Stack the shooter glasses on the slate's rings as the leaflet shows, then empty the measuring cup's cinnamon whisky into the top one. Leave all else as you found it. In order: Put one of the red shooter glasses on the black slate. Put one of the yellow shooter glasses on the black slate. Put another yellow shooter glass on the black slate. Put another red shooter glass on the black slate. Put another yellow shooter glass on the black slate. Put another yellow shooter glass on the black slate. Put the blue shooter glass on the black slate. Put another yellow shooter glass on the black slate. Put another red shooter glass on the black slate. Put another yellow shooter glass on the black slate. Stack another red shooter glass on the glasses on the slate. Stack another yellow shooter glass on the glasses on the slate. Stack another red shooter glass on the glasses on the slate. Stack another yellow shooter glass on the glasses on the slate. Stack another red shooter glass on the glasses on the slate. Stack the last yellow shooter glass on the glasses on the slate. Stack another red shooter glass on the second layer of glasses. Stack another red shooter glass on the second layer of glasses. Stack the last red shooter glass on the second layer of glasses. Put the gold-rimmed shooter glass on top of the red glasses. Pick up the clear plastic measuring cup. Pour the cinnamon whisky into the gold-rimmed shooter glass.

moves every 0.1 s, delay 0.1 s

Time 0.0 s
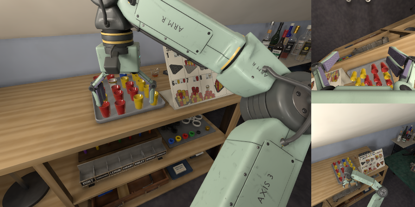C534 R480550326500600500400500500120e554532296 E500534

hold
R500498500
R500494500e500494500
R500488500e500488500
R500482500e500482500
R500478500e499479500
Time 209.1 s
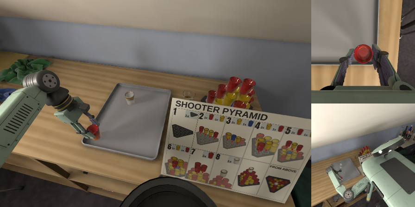C548 R434622327533594493478500402046e413574241 E512548

R509479502500491500500
R511486503500486500500
R513492503500482499500
R514496504500481499500
R516497506500481499500
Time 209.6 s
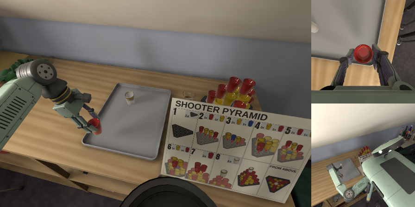C548 R438614328533594498493500400046e413569239 E512548

R517498507500481500500
R519499509500481500500e501491497
R522500511501480500500
R525500513501480500500
R528500514500481499500
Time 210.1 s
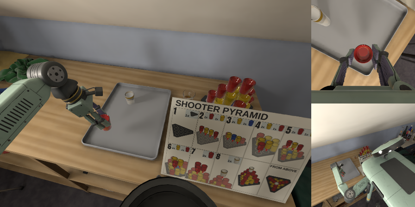C548 R449612332531594511532500405046e414565237 E512548

R532501517500481499500
R539502522500481500500
R544502525501482500500
R547502526501483500500
R548502526501485499500
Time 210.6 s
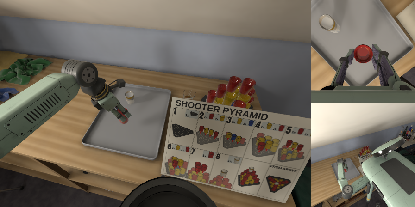C548 R467613342526594521562501422046e414558247 E512548

R548501525500488499500
R551499524500490500500
R552498523500491500500
R551497521501493500500
R551495519501495500500
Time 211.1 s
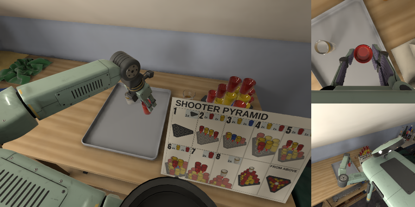C548 R493613355521594526578500437046e421549271 E512548

R552493516501496500500
R553491513501497500500
R554488510500498500500
R554486507500498499500e529500540
R552484503500498499500e527508537
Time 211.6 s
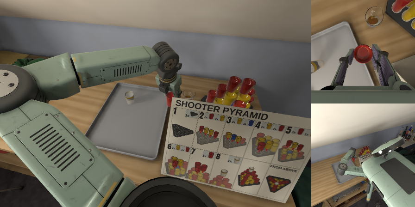C548 R518610363518594528582501443046e436542295 E512548

R551483500501498500500e532500533
R552481496501498500500e536491529
R551480494500497500500e536498529
R551479491500497499500e538499527
R550481489500497500500e539501525
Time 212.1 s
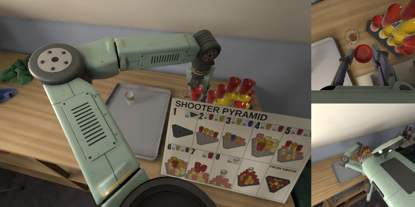C548 R548601363517594529585501447046e453543313 E512548

R550480486501496500500e541500523
R550481484500495500500e544494519
R546483484500495500500e543495516
R540487484500495500500e539503515
R534492484500496499500e534503511
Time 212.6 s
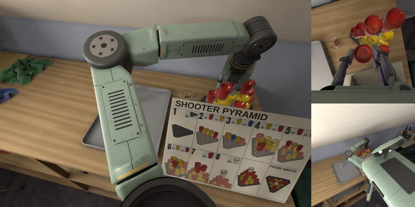C548 R574591356515594530589501454046e475541324 E512548

R526496487501496499500e527499506
R517497491e517496502
R508498496500499500500e508498501
hold
hold
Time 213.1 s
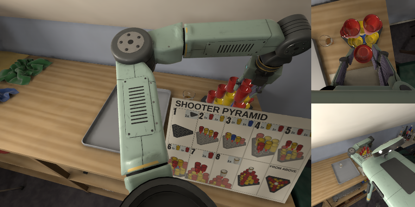C548 R586588350514594532591501459046e488541327 E512548

hold
R504502505
R508504511
R510507514500500499500
R510508513500500499500
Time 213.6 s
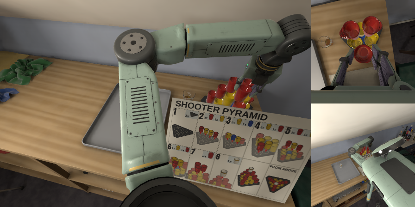C548 R587589352513594531591501459046e489542328 E512548

R506508509
R502507503
R500505500
R500504500
hold
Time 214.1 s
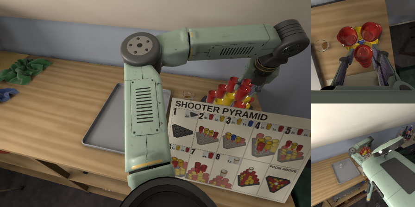C548 R590593356514594531591500459046e492544329 E512548

hold
R500502500500500500510
hold
hold
hold
